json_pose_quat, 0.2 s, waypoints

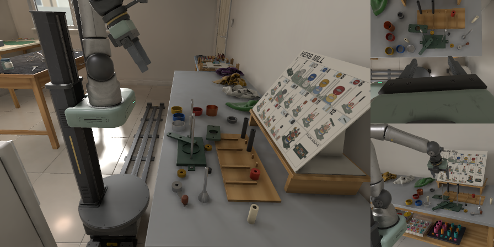R 286 -282 1112, 49 3 -87, 6 -100 0, 80. Base. Camera 398 -891 1240, 2 88 -47, 100 -1 3
{"arm": {"position": [0.286, -0.282, 1.112], "rotation": [0.009, -0.967, -0.031, -0.252], "gripper": 0.080}, "base": [0.000, 0.000, 0.000]}

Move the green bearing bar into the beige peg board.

{"arm": {"position": [0.292, -0.278, 1.111], "rotation": [-0.003, -0.966, 0.007, -0.260]}}
